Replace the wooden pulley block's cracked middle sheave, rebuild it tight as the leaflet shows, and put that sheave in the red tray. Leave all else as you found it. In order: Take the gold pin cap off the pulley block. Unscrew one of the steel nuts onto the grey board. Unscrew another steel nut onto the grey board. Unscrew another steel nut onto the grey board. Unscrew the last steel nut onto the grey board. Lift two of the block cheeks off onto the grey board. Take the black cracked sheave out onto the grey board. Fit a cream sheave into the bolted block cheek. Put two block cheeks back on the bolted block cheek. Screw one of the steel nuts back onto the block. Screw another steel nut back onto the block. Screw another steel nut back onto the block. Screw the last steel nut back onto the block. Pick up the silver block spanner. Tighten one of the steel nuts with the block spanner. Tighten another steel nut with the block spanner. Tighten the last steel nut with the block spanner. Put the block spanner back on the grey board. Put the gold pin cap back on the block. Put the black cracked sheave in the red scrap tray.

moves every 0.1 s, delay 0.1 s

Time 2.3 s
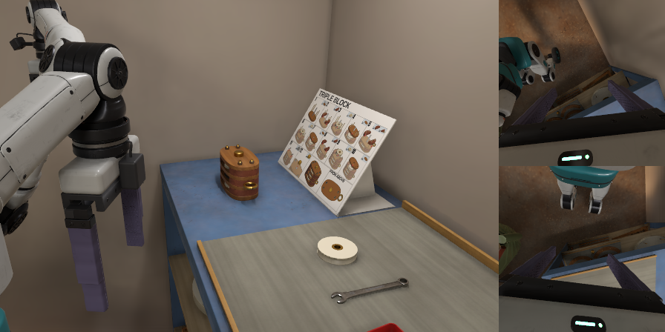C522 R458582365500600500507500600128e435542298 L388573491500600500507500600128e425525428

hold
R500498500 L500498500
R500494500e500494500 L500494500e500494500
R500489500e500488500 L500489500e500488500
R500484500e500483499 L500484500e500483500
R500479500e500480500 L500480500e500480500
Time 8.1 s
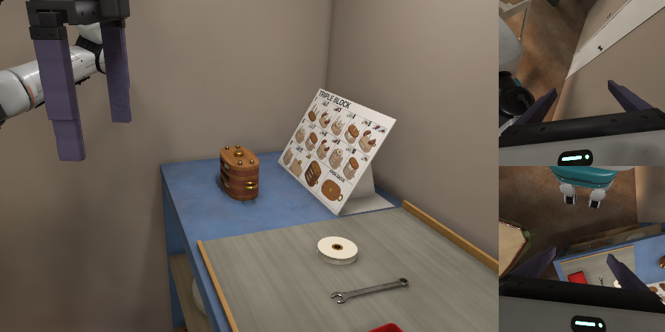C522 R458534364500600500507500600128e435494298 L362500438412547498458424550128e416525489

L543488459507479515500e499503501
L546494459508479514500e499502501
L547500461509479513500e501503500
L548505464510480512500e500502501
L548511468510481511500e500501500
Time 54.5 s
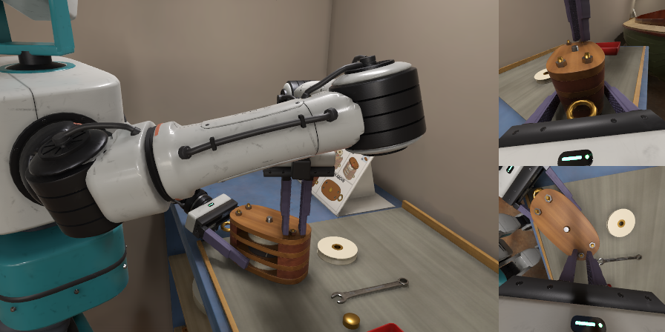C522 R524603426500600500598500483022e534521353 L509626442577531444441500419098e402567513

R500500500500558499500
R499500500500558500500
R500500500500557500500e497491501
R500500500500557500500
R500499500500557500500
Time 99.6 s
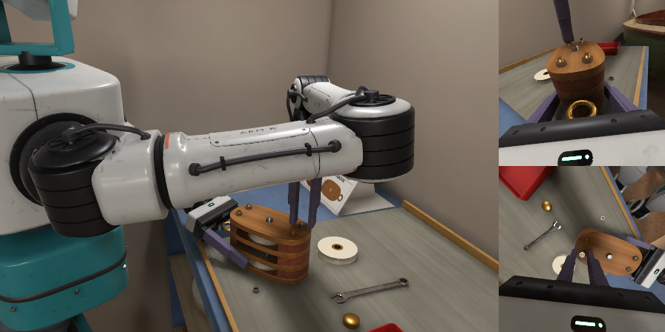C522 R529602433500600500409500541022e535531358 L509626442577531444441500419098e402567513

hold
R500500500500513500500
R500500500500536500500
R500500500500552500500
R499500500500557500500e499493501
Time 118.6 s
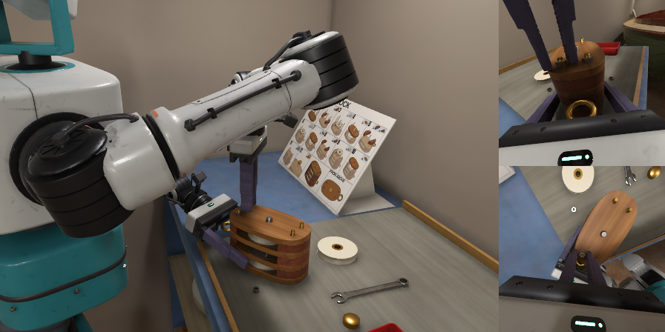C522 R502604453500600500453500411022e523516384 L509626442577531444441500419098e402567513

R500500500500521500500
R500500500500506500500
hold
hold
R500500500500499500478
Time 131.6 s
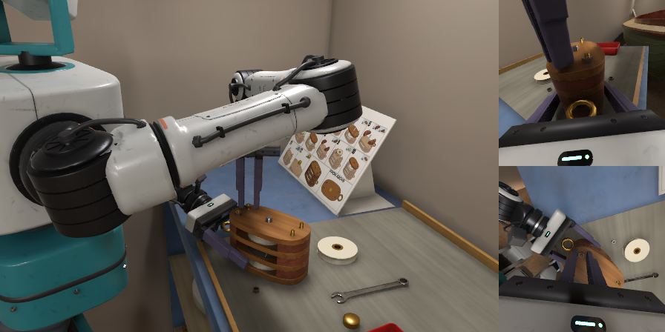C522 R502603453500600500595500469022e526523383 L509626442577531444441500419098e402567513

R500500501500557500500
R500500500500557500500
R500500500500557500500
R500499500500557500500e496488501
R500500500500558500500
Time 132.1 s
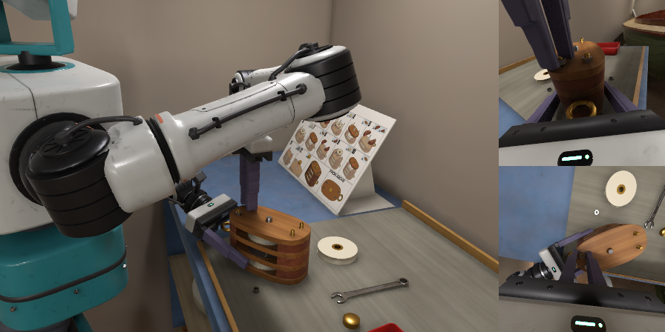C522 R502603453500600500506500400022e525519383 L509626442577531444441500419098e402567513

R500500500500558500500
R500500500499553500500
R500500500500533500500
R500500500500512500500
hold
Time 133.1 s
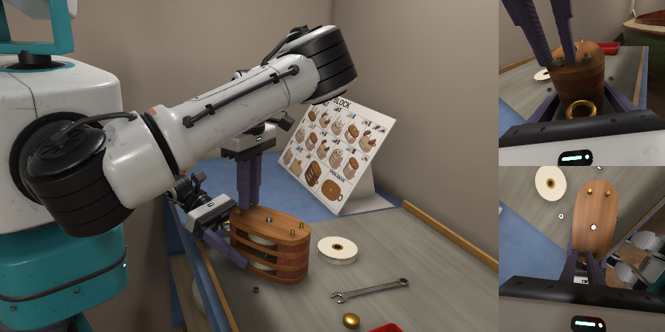C522 R502603453500600500438500422020e523516384 L509626442577531444441500420098e402567513

hold
hold
R501500501500496500500
R501500501500476500500
R501500501500454500500
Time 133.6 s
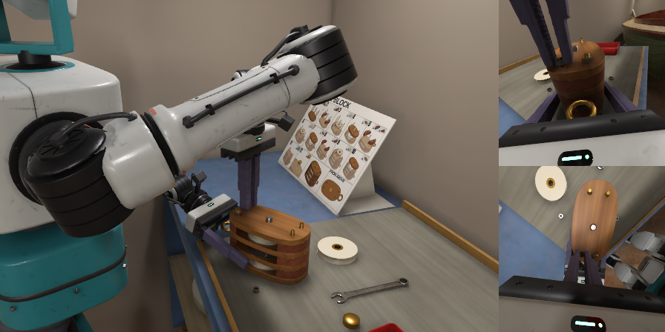C522 R501603453500600500450500413012e523516384 L509626442576531443441500420098e402567513

R501500501500444500500
R501500501501443500500
R501500501501443500500
R501500501500442500500
R501500501500442500500
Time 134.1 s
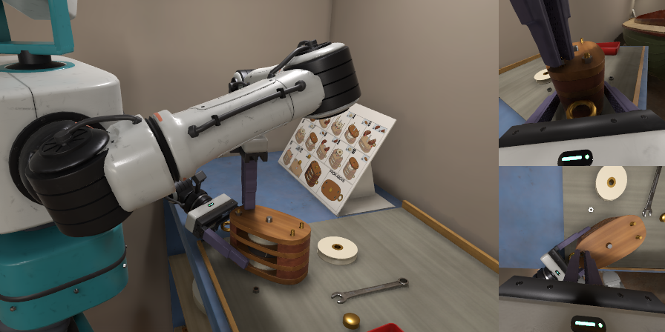C522 R501603453500600499543500410012e525522383 L509626442576531443441500420098e402567513

R501500501501442500500e502505499
R501500501501442500500
R500500501501443500500
R500500501501443500500
R500500501500442500500
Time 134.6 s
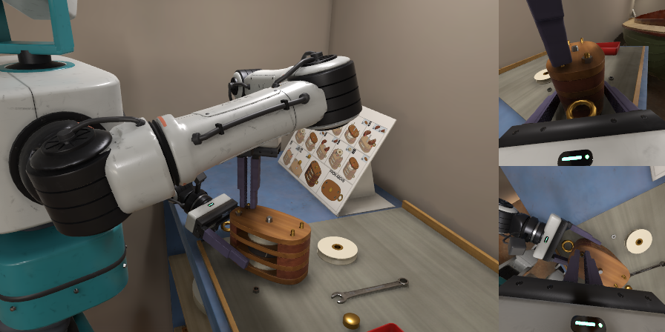C522 R502603453500600500600500507012e526525383 L509626442577531444441500420098e402567513

R500500501500442500500
R500500501500443500500
R500500501500443501500
R500500501500442501500e501503499
R500500501500442500500
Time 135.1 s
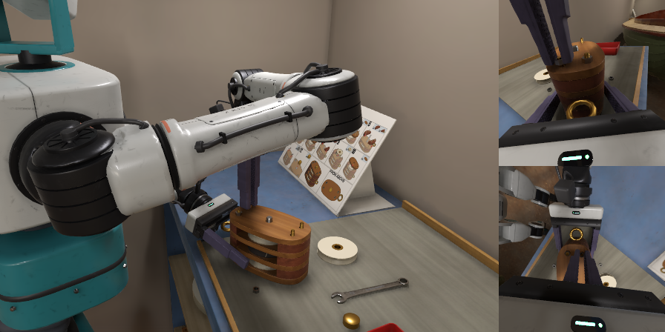C522 R502603453500600500549500587012e527529383 L509626442576531444441500420098e402567513

R500500501500443500500
R500500501500443500500
R500500501500442500500
R500500501500442500500
R500500501500443500500
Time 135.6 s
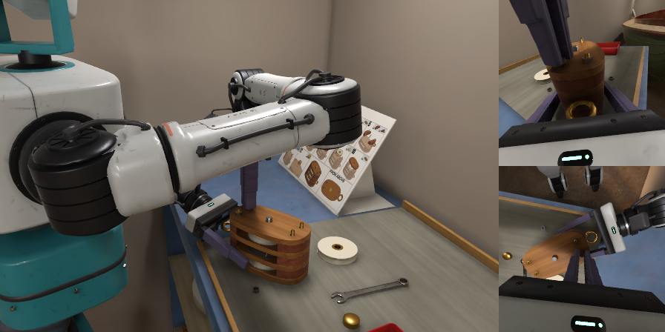C522 R502603453500600500445500584012e528531383 L509626442577531444441500420098e402567513

R500500501500443500500
R500500501500447500500e500501500
R500500501500467500500
R500500501500488500500
hold
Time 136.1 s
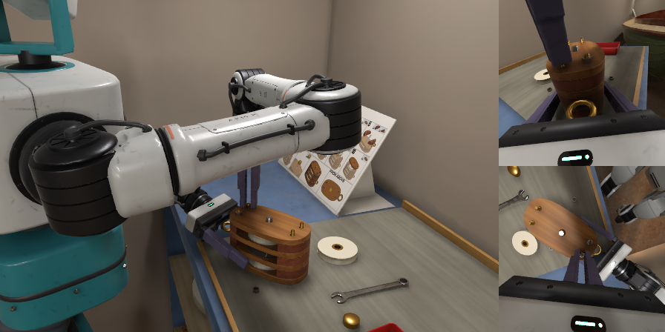C522 R502603453500600500401500516012e528532383 L509626442577531444441500420098e402567513

hold
R500500501501500500515
R500500501501500500510
hold
R500500501500501500500
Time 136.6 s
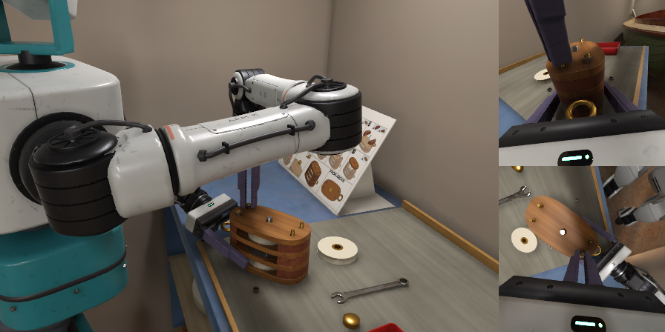C522 R501603453500600500401500514012e528532383 L509626442577531444441500420098e402567513

hold
hold
R500500499500504500500
R500500499500524500500
R500500500500546500500
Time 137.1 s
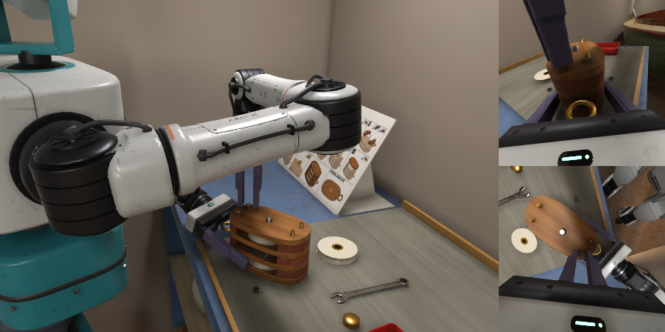C522 R502603453500600500402500522022e528532383 L509626442577531444441500419098e402567513

R500500500500556500500
R500500500500557500500
R500500500500557500500e499493500
R500500500500557500500
R500500500500558500500
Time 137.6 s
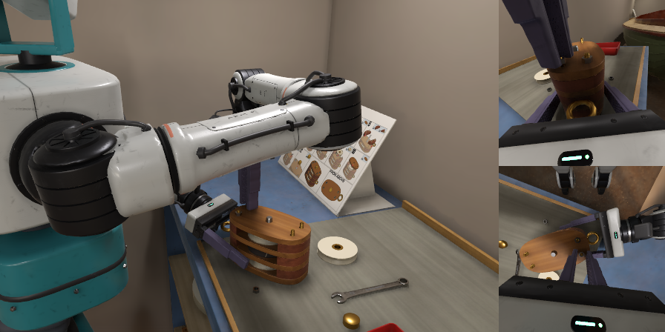C522 R502603453500600500470500596022e527530383 L509626442577531444441500419098e402567513

R500500500500558500500
R500500500500557500500
R500500500500557500500
R500500500501557500500e499492499
R500500500501557500500
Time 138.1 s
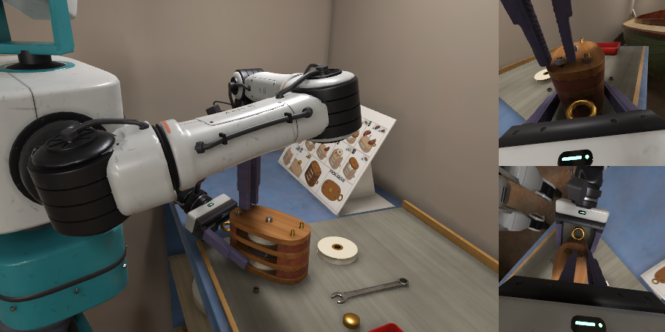C522 R502603453500600500571500570022e527527383 L509626442577531444441500419098e402567513

R500500500500558500500
R500500500500558500500
R500500500500557500500
R500500500500557500500
R500500500500558500500e497491501
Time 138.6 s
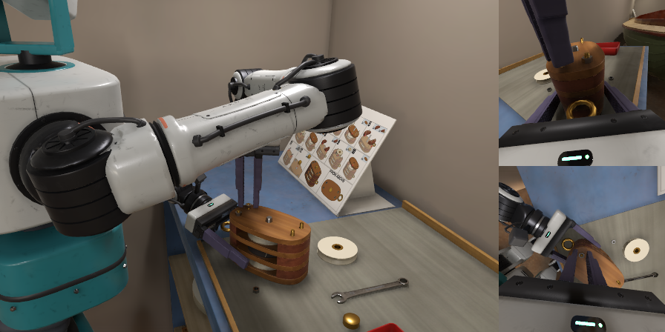C522 R502603453500600500595500469022e526524383 L509626442577531444441500419098e402567513

R500500500500558500500
R500500500500557500500
R501500500500557500500
R501500500500557500500
R500500500500557500500
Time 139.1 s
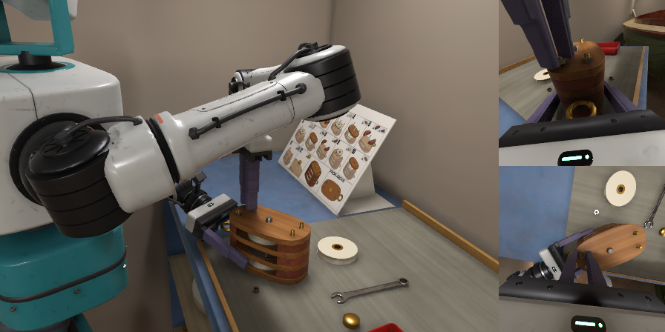C522 R502603453500600500506500400022e525520383 L509626442577531444441500419098e402567513

R500500500500557500500e495487501
R499500500500554500500
R500500500500533500500
R500500500500511500500
R501500500500502500500
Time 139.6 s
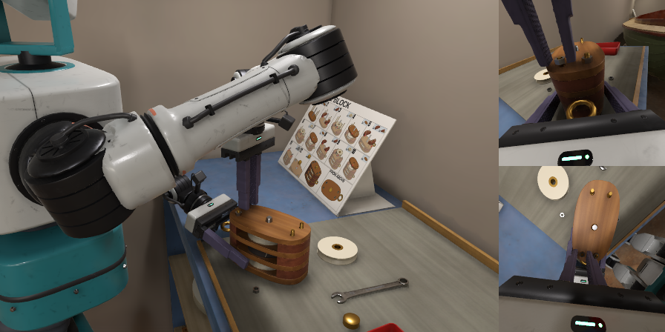C522 R501603453500600500438500422022e523515384 L509626442577531444441500419098e402567513

hold
R500500500500500500478
hold
hold
hold
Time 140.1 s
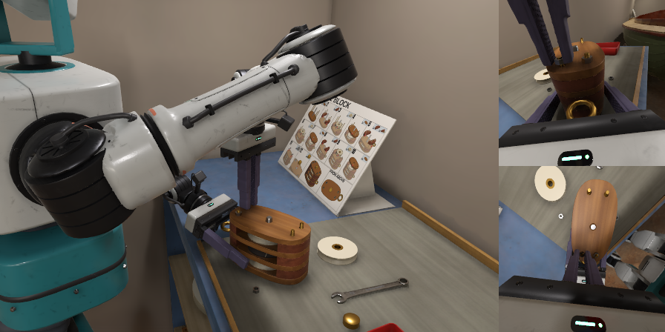C522 R501603453500600500437500422012e523515384 L509626442577531444441500420098e402567513

R501500501500496500500
R501500501500475500500
R501500501500454500500
R501500501500444500500
R501500501500442500500
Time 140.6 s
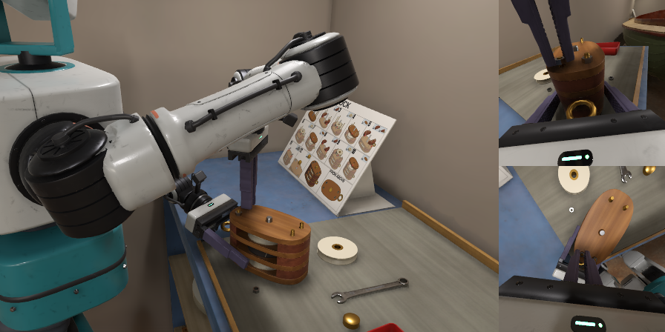C522 R501603453500600499490499401012e524519384 L509626442576531443441500420098e402567513

R501500501501442500500
R501500501501442500500
R501500501501442500500
R501500501501442500500
R501500501500442500500e502506499
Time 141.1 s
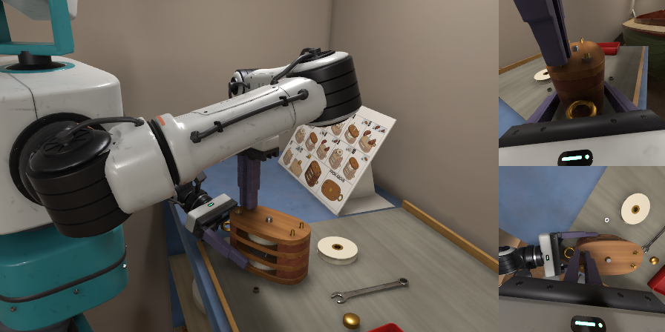C522 R501603453500600500584500445012e526524383 L509626442576531443440500420098e403567513

R501500501500442500500
R501500501501442500500
R500500501501442500500
R500500501500442500500
R500500501500442500500e501503499
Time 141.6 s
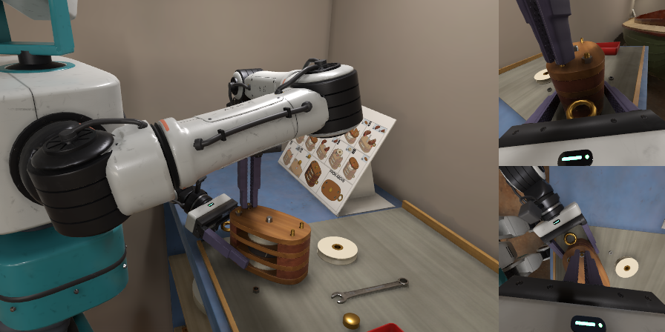C522 R502603453500600500587500549012e527527383 L509626442576531444441500420098e402567513

R500500501500442500500
R500500501500442500500
R500500501500442500500
R500500501500443500500
R500500501500443501500
